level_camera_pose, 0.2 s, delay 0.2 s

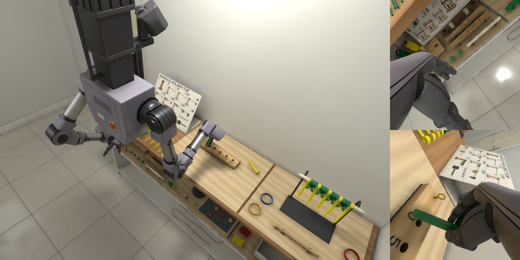R 187 1086 1097, 39 82 42, -71 -2 70, 12, tips 15 33 124, 21 59 125, 5 61 125, -12 42 56, -28 40 51. L -485 1282 1075, -29 92 -26, -62 -39 -68, 96, tips 15 12 123, 26 -105 124, 5 -106 125, -16 -106 122, -40 -102 103. Base. Camera 2012, 5 69 72, 100 -7 0
R547771524539582542429498570012t500500500i500500500m500500500r500500500l500500500 L379820519471592474438461432096t500500500i500500500m500500500r500500500l500500500 B500500500

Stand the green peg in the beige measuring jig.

R550772529550570551428500570000t501509498i500494498m500497498r500501500l500501500
